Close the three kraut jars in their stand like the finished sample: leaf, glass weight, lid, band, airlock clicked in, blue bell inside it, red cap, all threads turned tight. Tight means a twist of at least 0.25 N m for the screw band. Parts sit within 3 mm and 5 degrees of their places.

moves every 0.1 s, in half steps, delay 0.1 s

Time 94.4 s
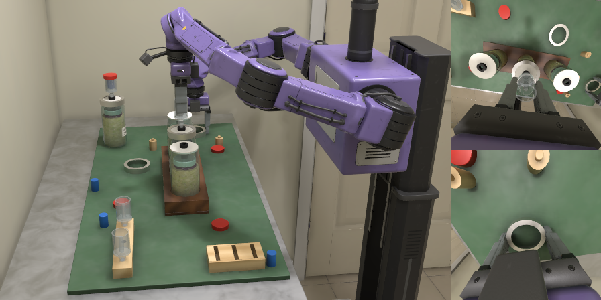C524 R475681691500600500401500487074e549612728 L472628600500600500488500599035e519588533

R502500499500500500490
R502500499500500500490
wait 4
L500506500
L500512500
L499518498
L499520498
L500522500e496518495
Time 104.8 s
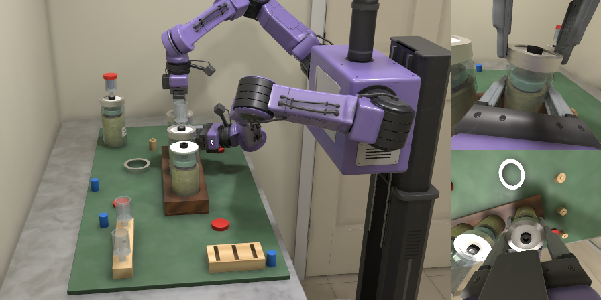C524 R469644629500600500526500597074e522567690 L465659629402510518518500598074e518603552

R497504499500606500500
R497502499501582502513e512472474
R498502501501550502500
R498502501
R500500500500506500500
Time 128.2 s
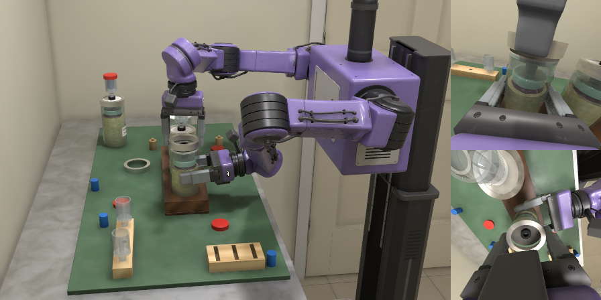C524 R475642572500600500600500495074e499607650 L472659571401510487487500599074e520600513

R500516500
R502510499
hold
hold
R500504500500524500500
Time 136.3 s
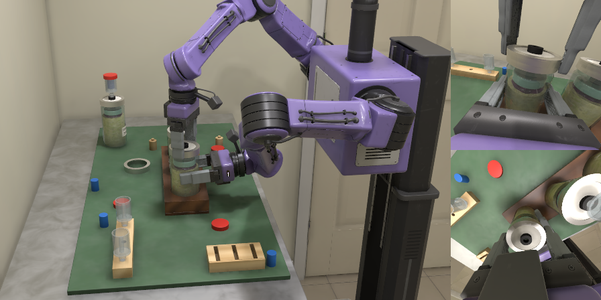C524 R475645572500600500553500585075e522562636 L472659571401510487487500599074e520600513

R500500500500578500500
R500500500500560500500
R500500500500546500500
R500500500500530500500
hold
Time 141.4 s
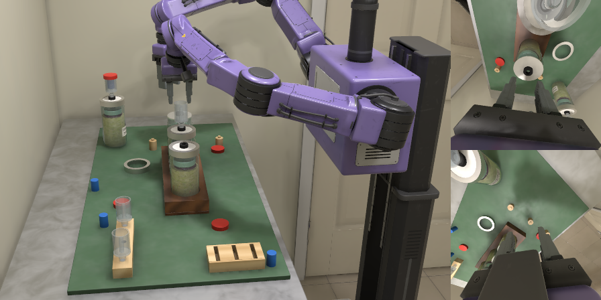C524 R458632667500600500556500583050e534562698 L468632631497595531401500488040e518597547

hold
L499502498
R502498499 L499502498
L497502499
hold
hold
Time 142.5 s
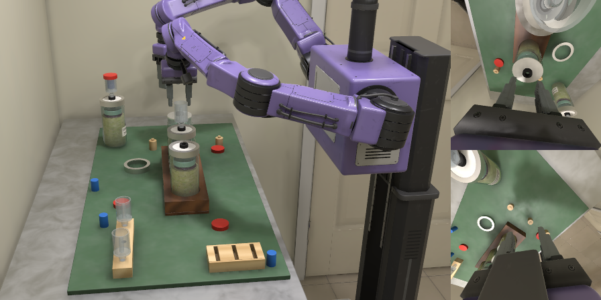C524 R458632667500600500556500583050e534562698 L468635631496595531401500488040e517598546

L499534498e495522494
L500526500
hold
L500506500
hold
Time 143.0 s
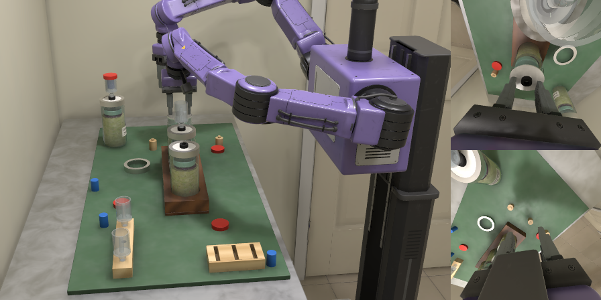C524 R458632667500600500556500583050e534562698 L468640631496595531401500488040e517601545

L502500499500498500475
hold
hold
hold
hold
L500500500500500500493
L500500500500500500504
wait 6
L502498499
hold
hold
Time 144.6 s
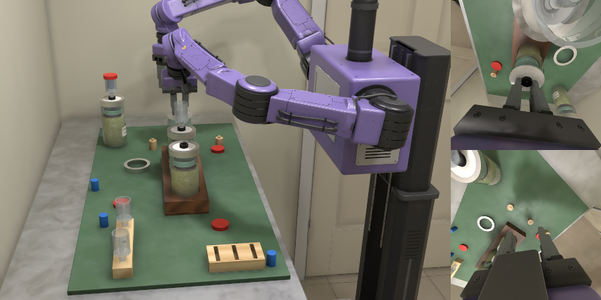C524 R458632667500600500556500583050e534562698 L468640631496595531401500487020e517601545

hold
L502480499
L502458499
L497428493
R501498497500500500476 L492412482e509462509
R504492485 L481404458e509462496
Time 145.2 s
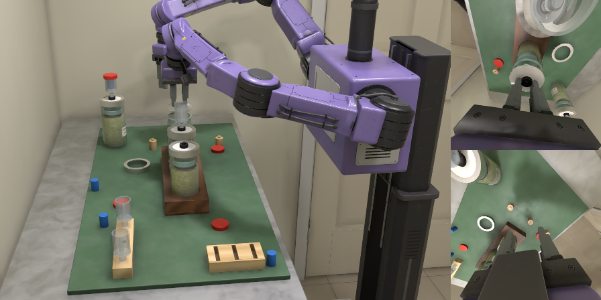C524 R458632667500600500556500583048e534562698 L468629629496595531401500487020e518595546

R509488467 L471410432e507466481
R516490435 L459428407e505472463
R523496408 L454452391e499484454
R528506390 L450480382e496496444
R530516385 L448504383e496510440
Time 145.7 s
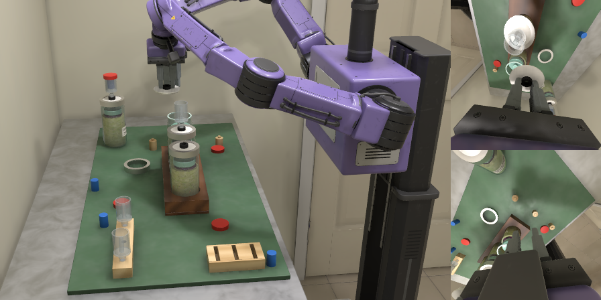C524 R462630651500600500556500583026e534558692 L459615609496595531401500487020e519590538

R531524386500500500500 L451536390e492526440
R530530394 L456560406
R523530417 L472568434
R515530442 L485562463
R509520472 L494540487
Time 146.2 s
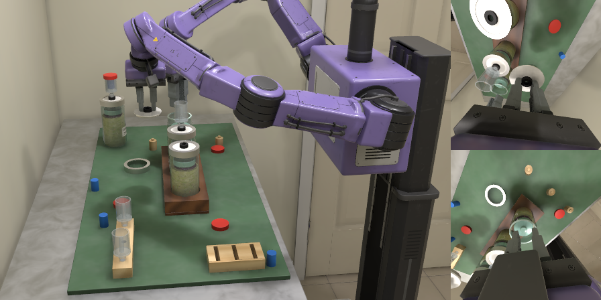C524 R468637630500600501556499583026e530555680 L450626590496595531401500487020e518597526

hold
L501502502
hold
hold
R498506501
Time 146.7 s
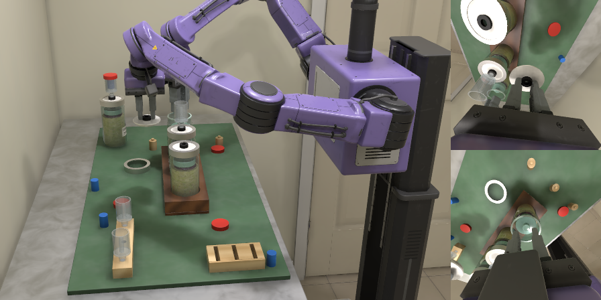C524 R468638628500600500556500583026e529555679 L450628590496595531401500487020e518598525

R499514503
R499524503
R500530500
R500534500e487510501
R500534500e486512504 L500500500
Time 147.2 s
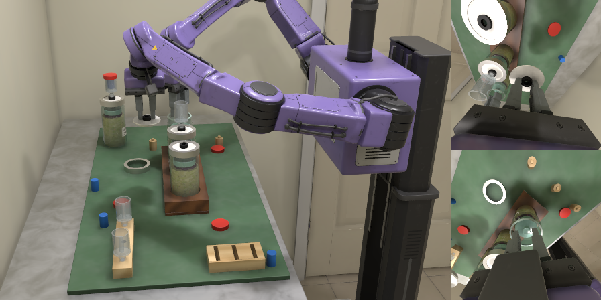C524 R468643629500600500556500583026e528556679 L450628590496595531401500487020e518598525

R500530500
R500522500
R500512500
hold
hold
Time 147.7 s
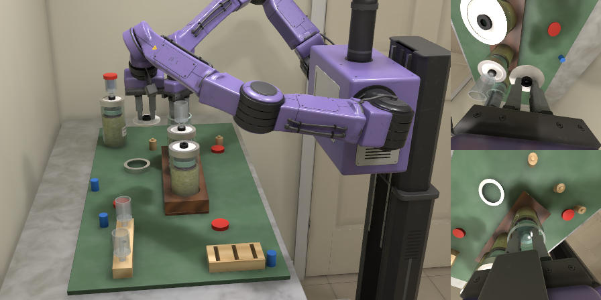C524 R468648629500600500556500583026e526558679 L450628590496595531401500487020e518598525

R500500500500500500487
hold
hold
hold
R500500500500500500493
hold
R500500500500500500504
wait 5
R500496500
R500494500
R499492503
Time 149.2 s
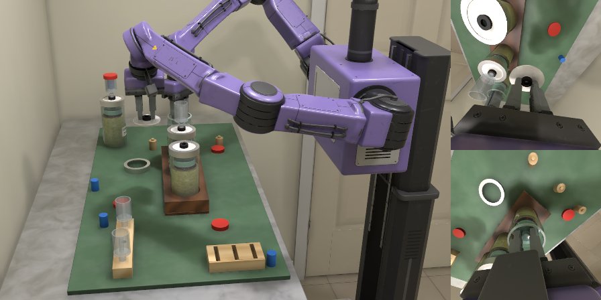C524 R468648629500600500556500583018e526558679 L450628590496595531401500487020e518598525

R497496503
hold
R496502502
R498504501
R498504501
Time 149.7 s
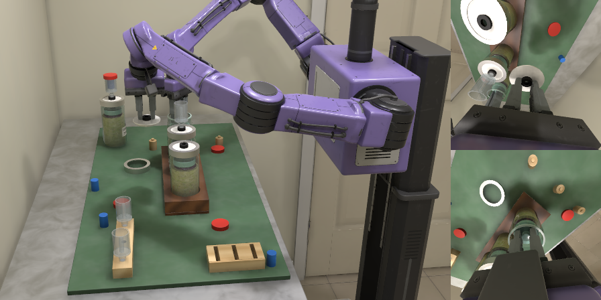C524 R467647629500600500556500583018e526558679 L450628590496595531401500487020e518598525

hold
hold
R502500499
hold
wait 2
R500500500500500500510
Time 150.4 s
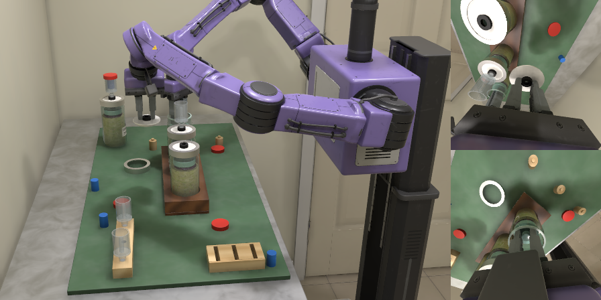C524 R467648629500600500556500583018e525558679 L450628590496595531401500487020e518598525

R500500500500500500507
hold
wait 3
R500496500
R500482500
R500462500
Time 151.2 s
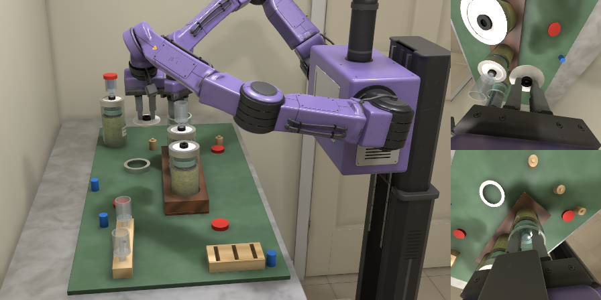C524 R467647629500600500556500583025e526558679 L450628590496595531401500487020e518598525

R500444500500498500500
R497436499498492501500e515490509
R480448496496476502500e500506513
R461468492495454503540e478526515
R440502488491430504540e453548513
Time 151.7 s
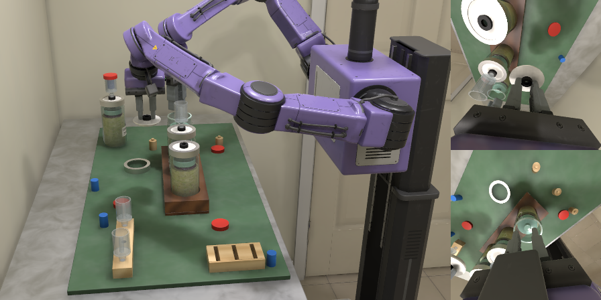C524 R464635629499600498544502590043e527558681 L451628590496595531401500487020e518598525

R429530484487412506540e439564515 L498498501
R428550483486402509528e438574518 L502482508500498500500
R433556485486396513500e442580518 L509462520500496500500
R440560486485394516500 L522444547500488500500
R448562487484394518500 L534436574498484501500e504462547
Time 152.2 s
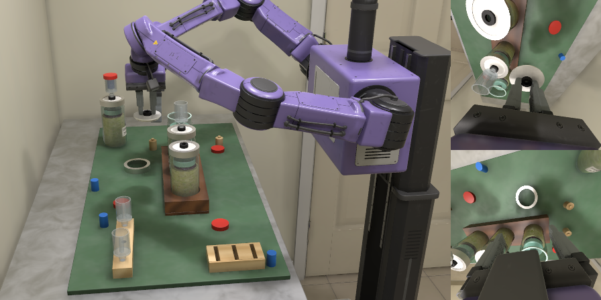C524 R449645625499599487469512594093e514574684 L452623593495595531401500484020e518595527

R450566488486396522500 L544444599498478501500e505462557
R453570489485396525500 L547458611500476500500e505466564
R457578489487398528500 L549480616502474499500e508472560
R461586487487400528500 L548500614502474499500e508482560
R473580488490418527500 L546532604500476500500e505498553
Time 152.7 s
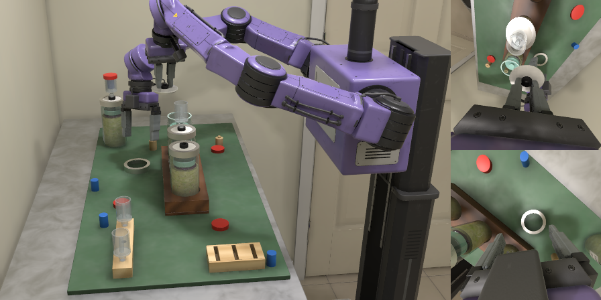C524 R439662622497597474409508540093e506592686 L462615618490595529406500465020e520588541

R483568492492440521500 L538558588500478500500
R494540496495466513500 L525568559502484499500
R499518498 L513558529503490501500
L503536507
R501500497 L502518499500498500500
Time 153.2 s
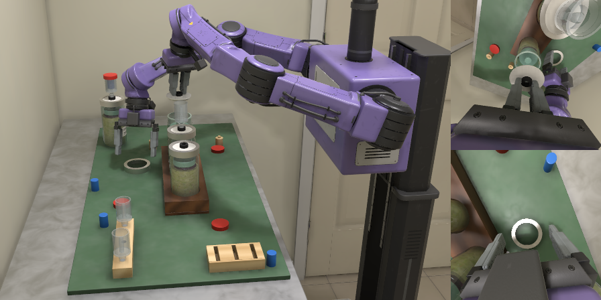C524 R436671621496595469401500513093e505599687 L467627630486595528411500454020e519591546

hold
hold
hold
L500500500
hold
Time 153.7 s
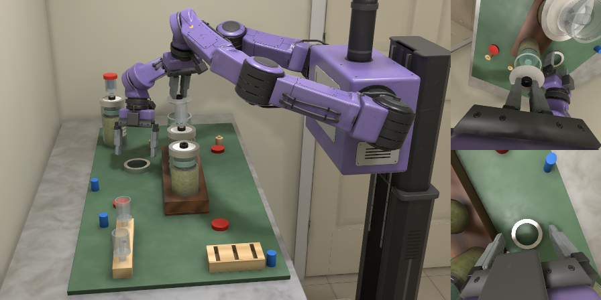C524 R436671621496595469401500513093e505599687 L467628631486595527411500454020e519591546

R500502500 L500502500
R500508500 L500510500
R501518502 L500524500
R503532501 L500540500e493524490
R501542502 L500552500e491530491
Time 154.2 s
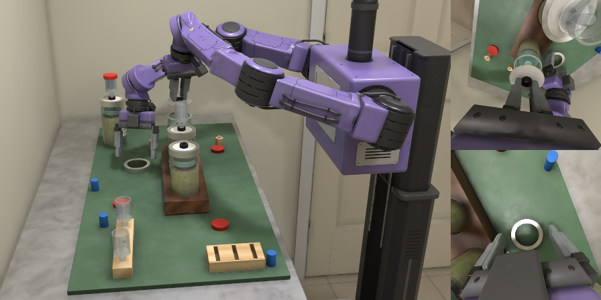C524 R437673622496595470401500513093e504600686 L467632631486595527411500454020e519593545

R500542500 L500548500
R500532500 L500536500
R500516500 L499524498
L502516499
L502510499
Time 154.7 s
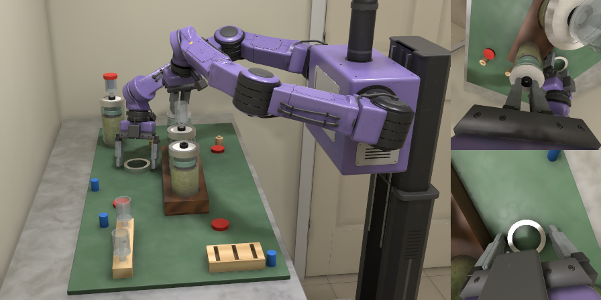C524 R437680622496595469401500513093e504603686 L467639631486595528411500454020e517596544

hold
R500500500500500500460
R500500500500500500460
R500500500500500500460
R498500501500500500490
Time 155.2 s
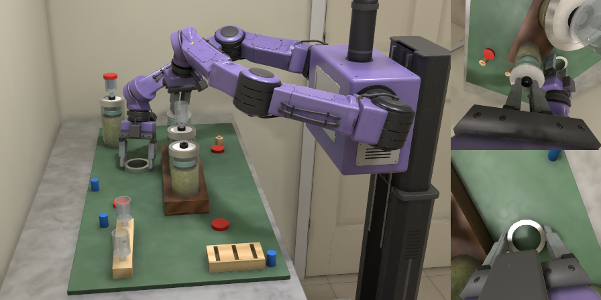C524 R437680622496595470401500513074e504603686 L467639631486595527411500454020e517596544

R498500501500500500490
R500500500500500500490
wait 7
R498502501
hold
hold
L500504500
L500500500
L500494500
L504496498
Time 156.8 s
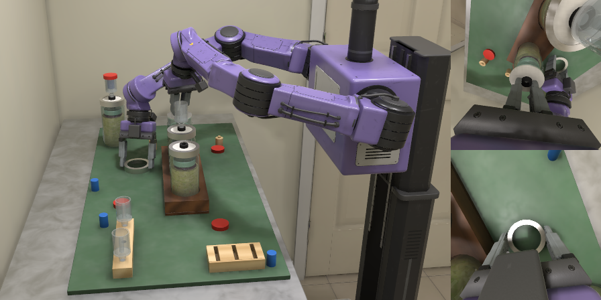C524 R437680622496595469401500513074e504603686 L467640631486595527411500454020e518596544

L504500498
L502504499
L500506500
L500506500
hold
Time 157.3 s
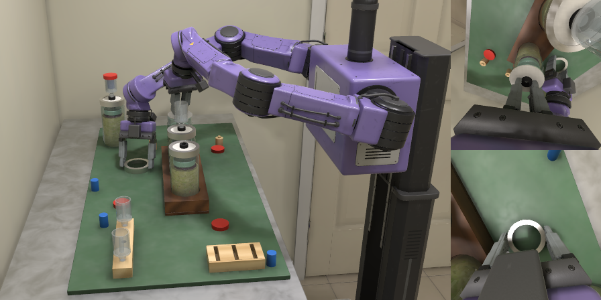C524 R437680622496595469401500513074e504603686 L468640631486595527411500454019e517596544

hold
L500502500500500500514
hold
hold
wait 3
R500490500500496500500 L500492500501502502500
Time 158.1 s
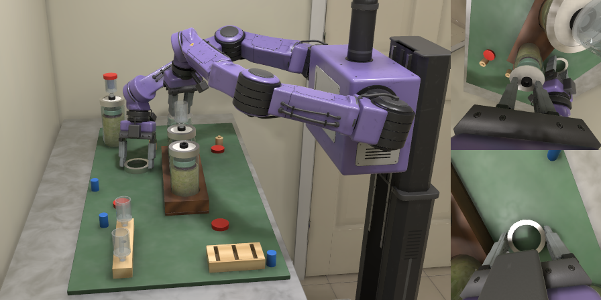C524 R437680622496595470401500513074e504603686 L468640631486595527411500454033e517597544

R500468500503488501500 L500474500500504504500
R503434501506468504500 L506462499497516517500e503484488
R512402503511444506500 L521456497492536539500e503478468
R522380505517420508500 L533472496483558559500e503480450
R529374506519404507500 L541492494474570572500e502486448
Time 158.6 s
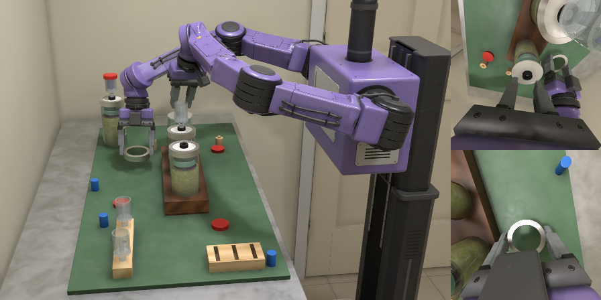C524 R438664623501597475402497482074e505597685 L470633630472592527406479473033e518593539

R537378509517394503500 L541514494464572579540e502492457
R544384510513390499500 L537526494455570580540e503494472
R554390512509388496500 L531534495447566580540e503490492
R563394513507388492500 L525536497439562577530e504486509
R573402515504392489500 L521538497431556576500e504480529
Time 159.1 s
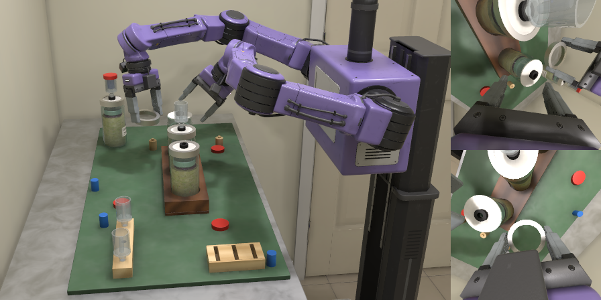C524 R450636625517598494457502410074e506588682 L479640629430568522445429545093e519591533

R585414516501396484500 L516540497426550574500e507478548
R589444516499406483500 L511542495422542574500e511478566
R585486516497420484500 L505544497416534572500e513486586
R566522514498438486500 L497548497411526570500e511508594
R539544508499454487500 L488552497408518567500e497558579
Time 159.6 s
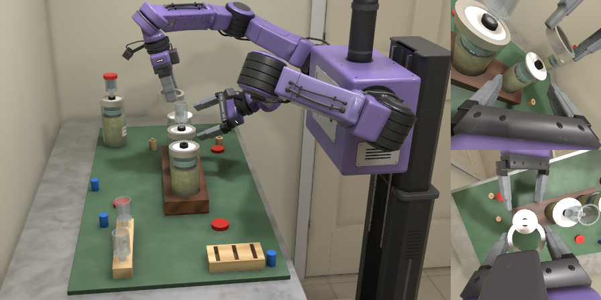C524 R467628629526596506516502401074e509585686 L480649628408536514497456590093e521587549

R519542502498470492500 L478550499419510557500e488594554
R506530499497484495500 L469544499441504543500e487594528
R502512499499494498500 L457530502465502525500e492564510
L449518504484500512500e493544494
R502500499 L444508504e492534484
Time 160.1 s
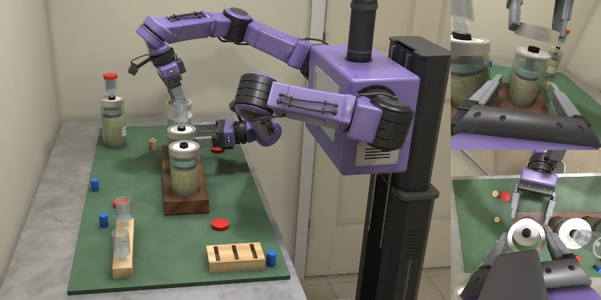C524 R469634629529595509530500405074e508589687 L472658629401510508508500600093e518604556

L446506503e495524489
L459504501e497512495
R500500500 L478502501
hold
hold
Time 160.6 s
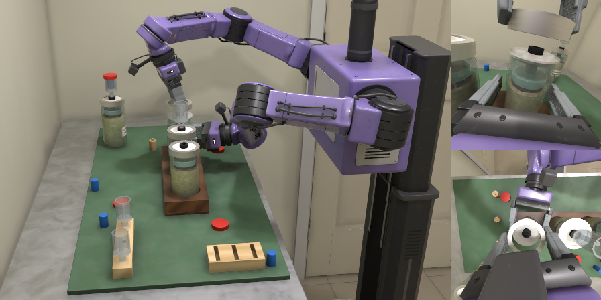C524 R469634629529595509530500405074e508589687 L464658629401510508508500600093e518607554

hold
hold
L500500500500500500492
hold
hold
L500500500
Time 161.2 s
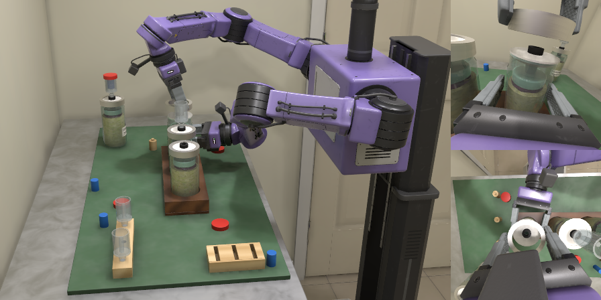C524 R469634629529595509530500405074e508589687 L464658629401510508508500600085e518607554

L500500500500500500494
hold
L500500500500500500497
hold
L500500500500500500496
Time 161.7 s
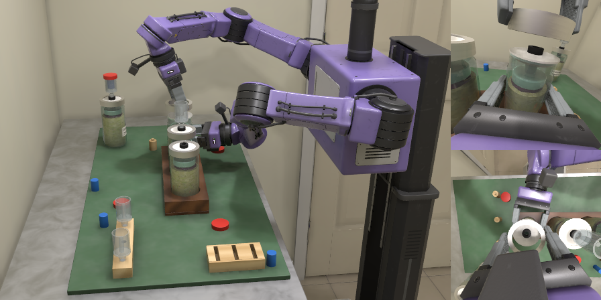C524 R469634629529595509530500405074e508589687 L464659629401510508508500600076e518607554

hold
L500500500500500500494
hold
L500500500500500500490
L500500500500500500490
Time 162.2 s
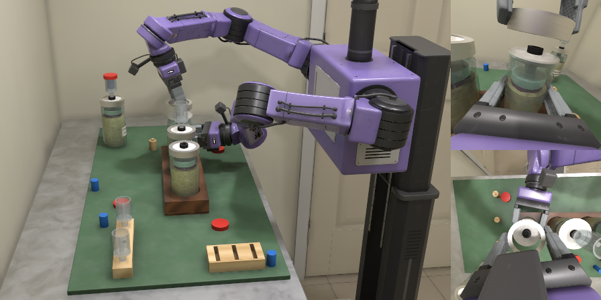C524 R469634629529595509530500405074e508589687 L464659629401510508508500600073e518607555

L500500500500500500490
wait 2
R503506501
R504514500
R505526502
R503532501
R501530502
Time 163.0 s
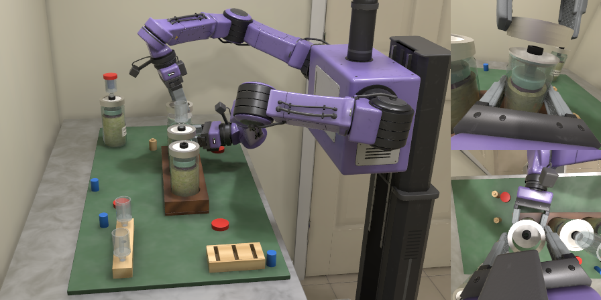C524 R470638629529595509530500405074e508591689 L464659629401510508508500600073e518607555

R500524500
R500520500
R500516500
R500510500
hold
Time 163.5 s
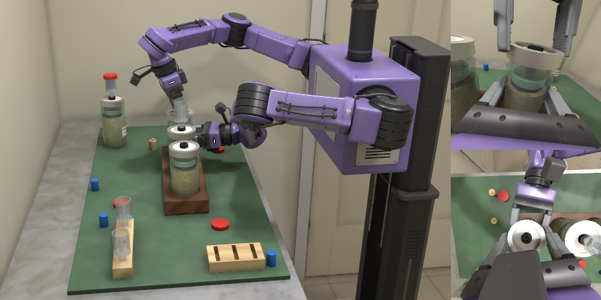C524 R470642630529595509530500404074e507593689 L464659629401510508508500600073e518607555

hold
R501504497500522500500e501510506
R503506497500550500500
R502506495498582501500
R501506493498602501500
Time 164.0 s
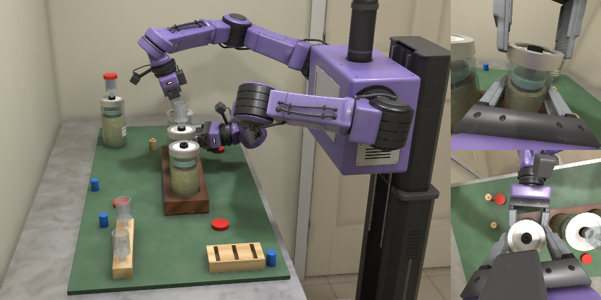C524 R470642629531595501504500400074e508593691 L464659629401510508508500600073e518607555

R499506494500614500500
R498506492499618498500e532498549
R497506493499620498500e538500553
R497506495500620500500e539498550
R496506495500618500500
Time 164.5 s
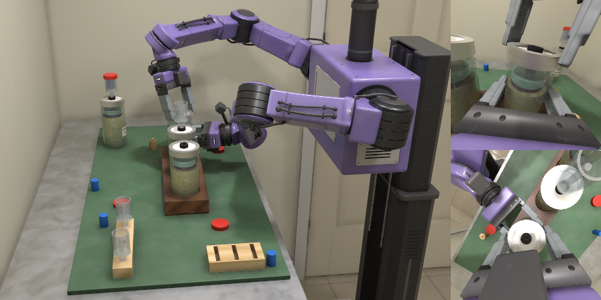C524 R469642628519595477423500436074e516592702 L464659629401510508508500600073e518607555

R496506495500618500500
R494506496499618498500e538490535
R495506498500620500500
R496506500500620500500
R496504500500618500500e522474510
